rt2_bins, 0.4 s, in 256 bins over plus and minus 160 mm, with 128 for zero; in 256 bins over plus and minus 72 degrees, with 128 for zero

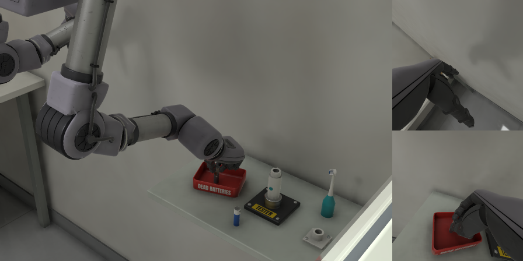R 324 -216 54, 15 29 -94, 98 -17 10, 6, tips 16 35 124, 21 56 125, 5 55 126, -12 43 55, -28 40 51. L 376 346 196, 4 1 -100, -45 -89 -3, 96, tips 15 12 123, 26 -105 124, 5 -106 125, -16 -106 122, -40 -102 103. Base. Camera -555 -872 818, 66 55 -52, 64 -77 1

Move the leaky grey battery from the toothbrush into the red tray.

0 128 128 128 128 128 128 234 128 118 131 128 135 130 128 134 131 128 128 128 128 128 128 128 128 128 128 128 128 0 128 128 128 128 128 128 128 128 128 128 128 128 128 128 128 128 128 128
